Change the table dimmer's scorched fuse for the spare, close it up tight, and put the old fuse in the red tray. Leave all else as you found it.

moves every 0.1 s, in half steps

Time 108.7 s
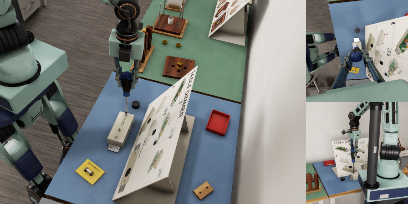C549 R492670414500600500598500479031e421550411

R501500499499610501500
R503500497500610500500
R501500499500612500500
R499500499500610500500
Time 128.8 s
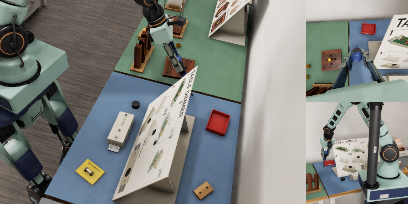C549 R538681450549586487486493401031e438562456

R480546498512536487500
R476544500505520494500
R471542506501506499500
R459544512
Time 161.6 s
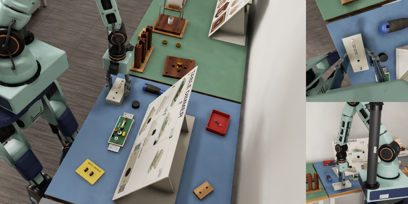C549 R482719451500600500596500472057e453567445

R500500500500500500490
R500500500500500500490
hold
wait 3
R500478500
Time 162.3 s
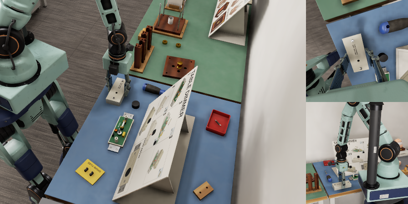C549 R482719451500600500596500472057e453567445

R500454500
R500434497
R501430487
R508448459
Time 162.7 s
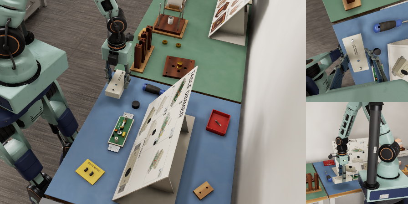C549 R482705448501600500596499472057e442559441

R510476430
R513494414
R513498412
R513500412499500501500
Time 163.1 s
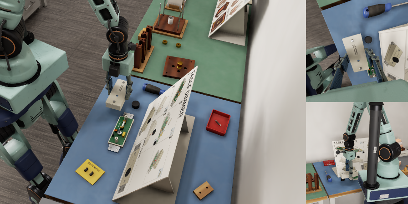C549 R485703430500600501596500472057e441557431

R513500412e511504470
R513500412
R512500413
R509502416
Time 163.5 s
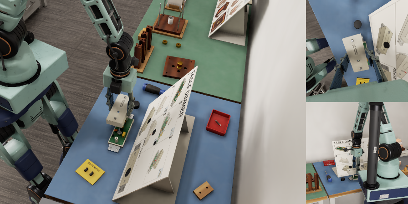C549 R487703410499600501596501472057e444558422

R509506427
R506518454
R503530479
R503536494
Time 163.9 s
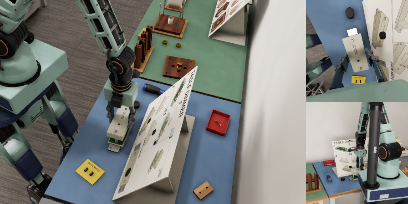C549 R488708402499600500596501472057e448561416

R500532500
R500520500
hold
hold
hold
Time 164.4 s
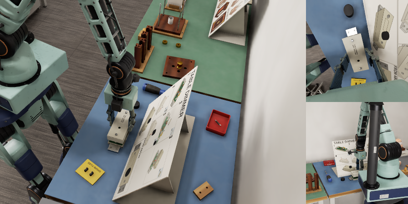C549 R489712402500600500596500472057e452563415

hold
R499504501497500500500
R500510500
R500512500496500502500
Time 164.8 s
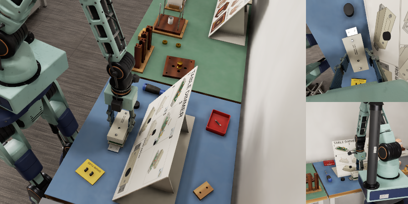C549 R488713402499600498596500472057e453564416

R500512500
hold
R500502500
R500502500504500498500
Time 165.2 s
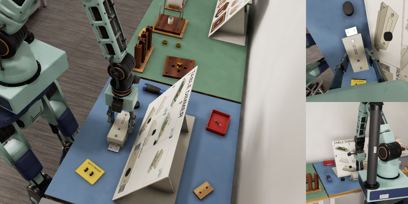C549 R489715402499600498596500472057e455565417

R500502500
R499502499504500498500
R500500500
hold
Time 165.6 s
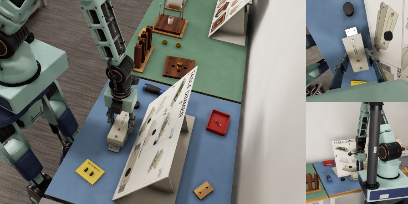C549 R488715402500600500596500472057e454565414

hold
hold
R500502500
R500504500
R500504500
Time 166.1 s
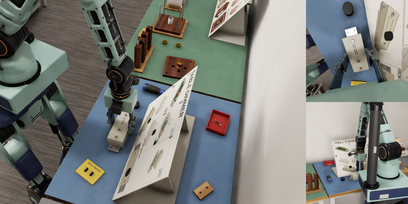C549 R489716402500600500596500472057e455566414

R500502500
R500504500
R500506500
R500504500
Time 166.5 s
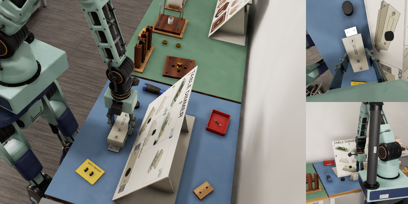C549 R489716402500600500596500472057e455566414

hold
hold
R500502500500500500517
hold
hold
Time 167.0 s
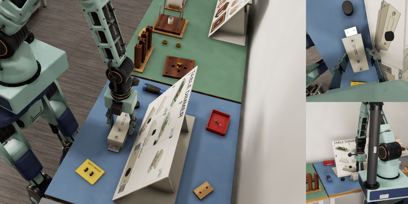C549 R489717402500600500596500472069e456566414

hold
R500496500
R501476501
R503452506500506500472
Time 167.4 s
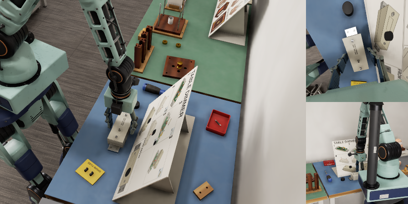C549 R489715402500600500596500472074e454565414

R511430524500524497500
R523418543498542493500
R532414559498552493500
R537414569500558492500
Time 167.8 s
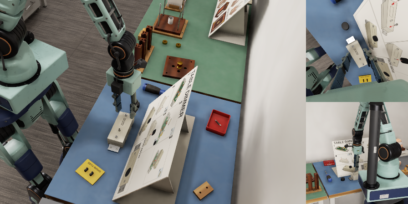C549 R493697410505600499585495447046e441556424

R539420573501560490500
R537428575501560490500
R540436575502562489500
R540448577505564488500
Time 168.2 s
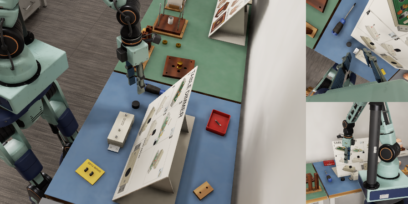C549 R501681426512599496552490415046e429552432

R542464579505564488500e492502539
R543484580506564487500e505508548
R540518580508564485500
R539548573509562487500
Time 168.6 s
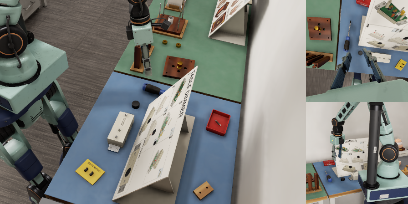C549 R510678444518598493505492400046e430554442

R532574559508550488500
R522588544507536490500
R513592528505526491500
R508592518505520494500
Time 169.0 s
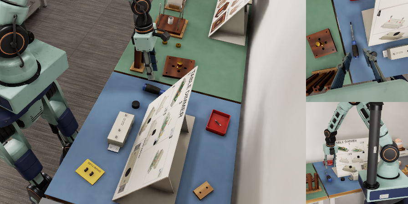C549 R516695454523597491475497403046e441563456

R506578511504514496500
R505558507503508497500
R502528504503504497500
hold
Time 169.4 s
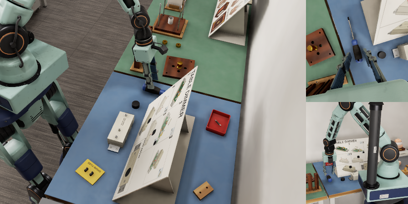C549 R517708456524597491467500406046e448570461

R499500499
hold
hold
R500500500
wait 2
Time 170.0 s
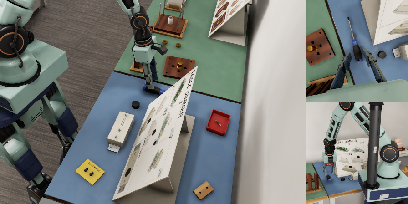C549 R517708456524597491467500406046e448570461

R499514501500498500500
R497528503
R499534501
R499532501500498500500
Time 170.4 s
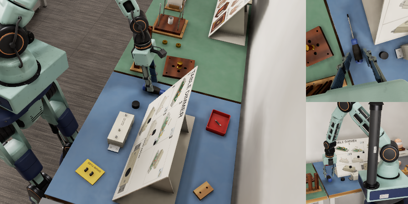C549 R517713456524597492468500405046e451573462

R500528500
R500524500
R499514501
hold
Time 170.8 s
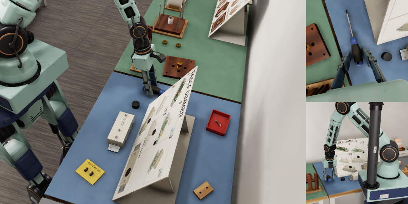C549 R517718456524597492469500405046e454576463

R499500499
R500500500500500500460
R500500500500500500460
R500500500500500500460
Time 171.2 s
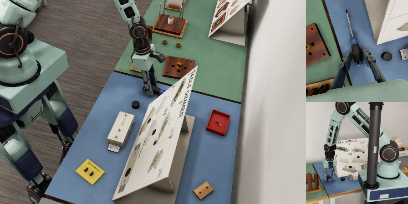C549 R517718456525597492469500405037e454576463

R500500500500500500463
hold
hold
hold
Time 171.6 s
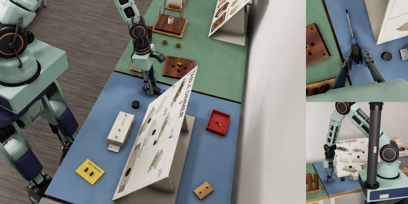C549 R516718456524597492468500405032e454576463

hold
R503478494490492505500
R501452490482482511500
R494428492471472517500
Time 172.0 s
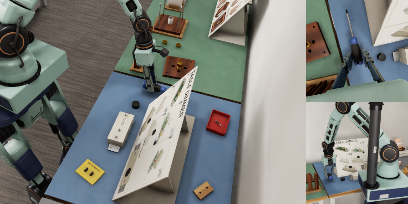C549 R516711455520597485478490403032e451574464

R484414491463464523500
R474410493457460529500
R467414492458460532500
R463422490460462534500e470498524
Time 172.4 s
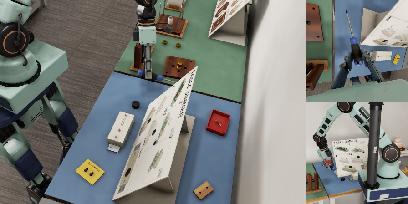C549 R510692453507592461512461409032e441571469

R458426489461462537500e477502519
R455430484462462541500e486504512
R454434479464464546500
R453440471467466548500
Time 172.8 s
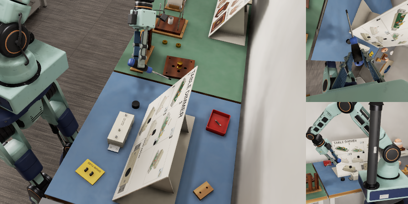C549 R500677450494579439550449430032e437570472

R452448464468468550500
R453454454468470552500
R455460445471472555500
R463470437471476558500
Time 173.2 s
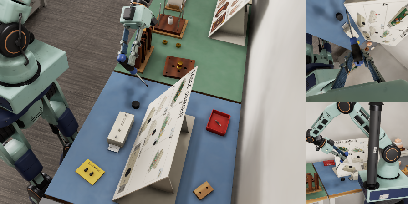C549 R490668439482558421582464455032e438571472

R474480428474480558500
R495494420477482555500e543536512
R513506420480486552500e551546512
R525514437486490539500e551546509
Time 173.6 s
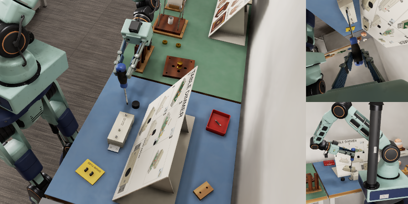C549 R490667422473535410595494469032e447579474

R529516459493494523500
R519510479496496510500
hold
hold
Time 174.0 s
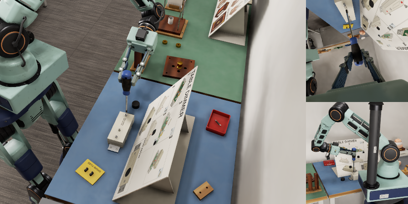C549 R493669418472531409596500471032e453584475

hold
hold
R499510501
R497520500
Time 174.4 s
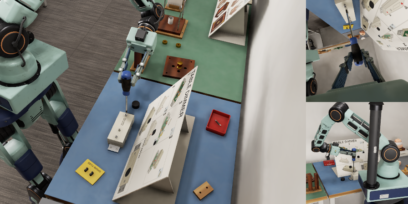C549 R493670418473531409596500471032e453584475

R499522501
R499518501
R500510500
R500506500
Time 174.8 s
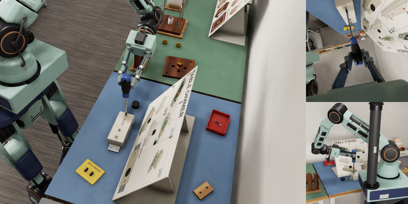C549 R493673418473531409596500471032e454586476

hold
hold
R500504500511500497500
R501502499521500495500
R500500500534500490500
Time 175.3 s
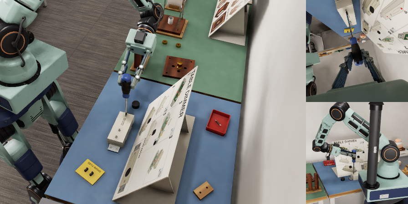C549 R493673418474539412596499471032e453583473

R500500503542500490500
R500500503545500490500
R500500500545502490500
R500502500545500490500
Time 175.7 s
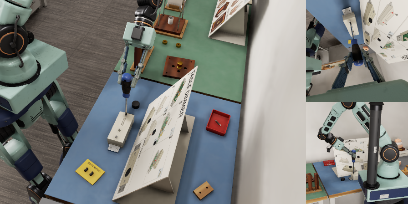C549 R493672418479567429596500471032e445568460

R500502500543500488500
R500502500543500488500
R500504500546500488500
R499504499546500488500
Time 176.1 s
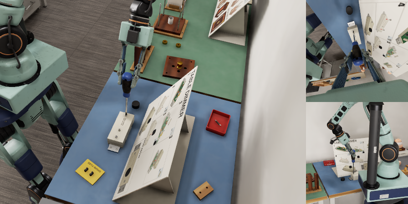C549 R493671417486588454596500471032e436557444

R499506499543500488500
R500508500543500488500
R500508497543500488500
R498508496541500488500
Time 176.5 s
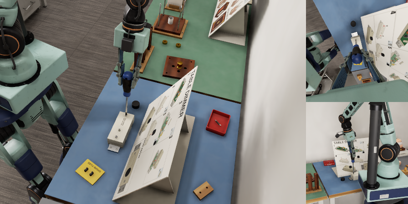C549 R493671416495598483596500471032e427551432

R498508496536500490500
R500508497527500492500
R501508499518502495500
hold
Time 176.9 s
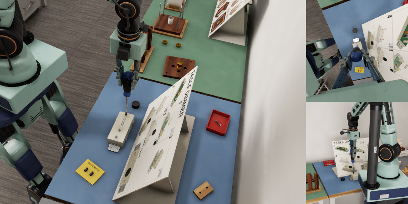C549 R493671416499600499596501471031e423550427

hold
hold
R499506499
R498506496501506499500
R500506494501544499500
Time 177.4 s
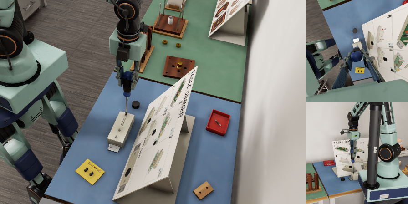C549 R493671415500600500595500469031e423550426

R501506496500584500500
R501506499500602500500
R500504500500606500500e502502513
R500504500500606500500
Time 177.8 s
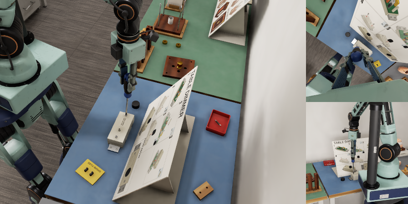C549 R493672415500600500553500415031e423550428

R500504500500606500500
R500504500500606500500
R499504499501604499500
R497504500501604499500
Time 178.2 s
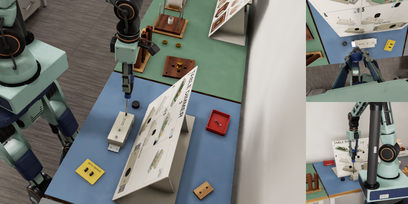C549 R493672414500600499476499403031e424550429

R499504501503606500500
R499504501503606500500
R499504501501606499500e503502514
R499504501501606499500
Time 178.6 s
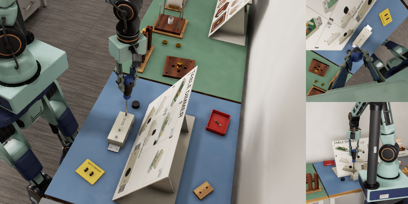C549 R493672414499600499419499441031e424550431

R500504503501604499500
R500502503501606499500
R499502501501606499500
R499502501500606497500
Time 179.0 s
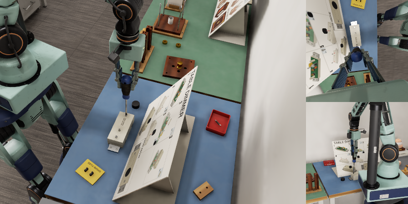C549 R492672414499600500403499526031e424551434

R499502501500606497500
R501502501500606497500e502504524
R501502501500604500500
R501502501499606499500
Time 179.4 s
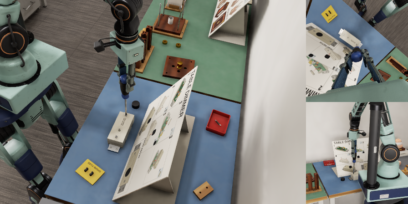C549 R492672414499600500451499587031e425552438

R500502503499606499500
R499504501499606499500e508514545
R500502503500598500500e516526577
R500502503500562500500
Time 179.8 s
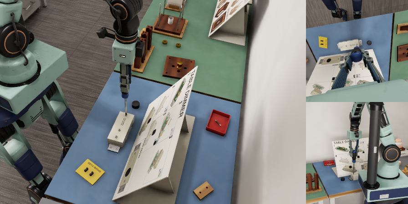C549 R492672414500600501526499597031e426554448

Re509514535
R500502500500502500500
R500502500
R500500500500496500500
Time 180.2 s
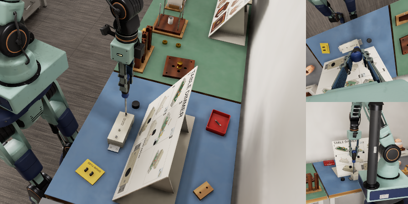C549 R492672415500600500536500593031e427556453

R500494500500482500500e497502506
R500488500500464500500
R500490500500432500500
R500496497500404500500
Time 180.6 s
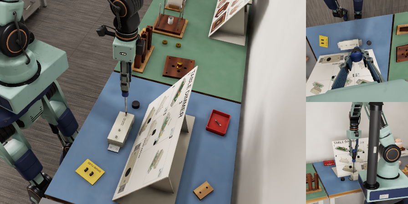C549 R492670415500600500506500600031e425555450

R500500497501394501500
R501500499501392501500
R501498499500392500500
R501498499501390499500
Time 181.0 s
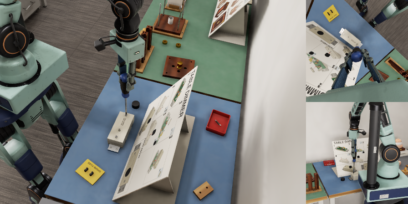C549 R492670414500600500431500573031e424552440

R501500499501390499500
R503500500500390500500
R501500501500390500500
R501498501501390501500
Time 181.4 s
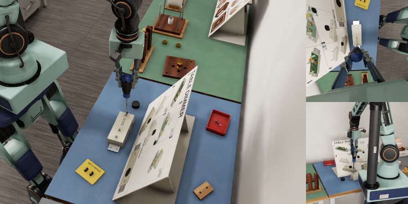C549 R493670414500600500400500497031e423551434

R501500499501390501500
R503500500500390500500
R501500501500390500500
R499500501500390500500e500500497
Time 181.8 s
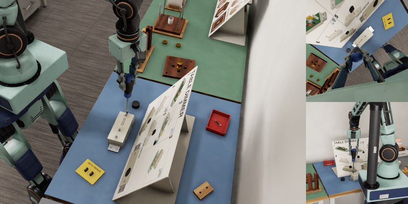C549 R493670414500600500435500424031e423550431

R501500501500390500500
R500500503500390500500
R501498501500388500500
R499500501501390501500
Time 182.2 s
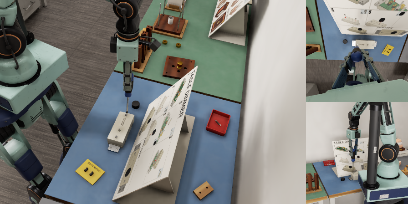C549 R493670415500600500513500401031e422550430

R499500501501390501500
R499500501500392500500
R499500501500390500500
R499500501500388500500
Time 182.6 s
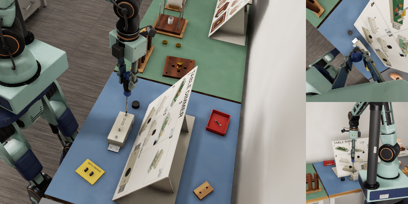C549 R493670415500600500582500443031e422550428

R499498501500390500500
R497498500500390500500
R497500500501390499500
R499500499503390500500
